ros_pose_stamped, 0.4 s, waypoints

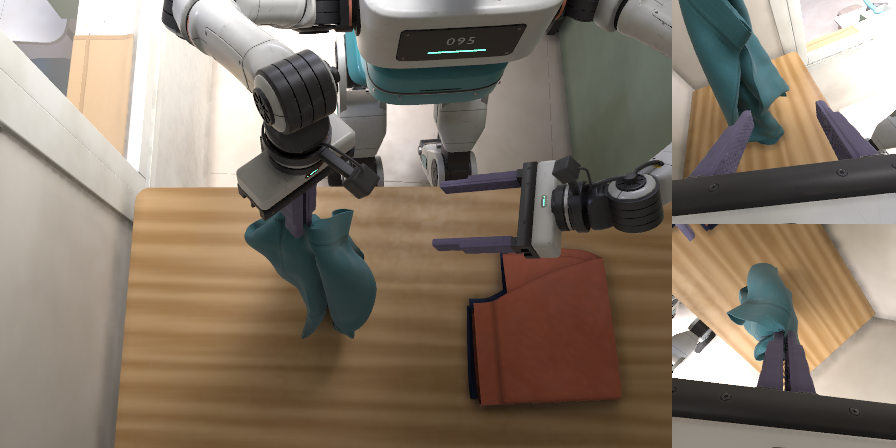R 478 -275 456, 22 -6 -97, 60 -78 18, 3. L 445 -56 326, -14 -82 -56, -96 25 -12, 85. Base. Camera 673 -240 1193, -25 2 -97, 6 100 0
right_pose: {position: {x: 0.4777, y: -0.2755, z: 0.4556}, orientation: {x: 0.940, y: 0.323, z: 0.093, w: 0.063}}
right_gripper: {position: 0.0033}
left_pose: {position: {x: 0.4451, y: -0.0563, z: 0.3264}, orientation: {x: 0.517, y: -0.716, z: 0.328, w: 0.336}}
left_gripper: {position: 0.0850}
base: {forward: 0.0000, left: 0.0000, turn_left: 0.000}

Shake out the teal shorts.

right_pose: {position: {x: 0.4741, y: -0.2745, z: 0.4461}, orientation: {x: 0.963, y: 0.262, z: 0.057, w: 0.021}}
right_gripper: {position: 0.0021}
left_pose: {position: {x: 0.4491, y: -0.0788, z: 0.3342}, orientation: {x: 0.579, y: -0.623, z: 0.369, w: 0.375}}
left_gripper: {position: 0.0820}
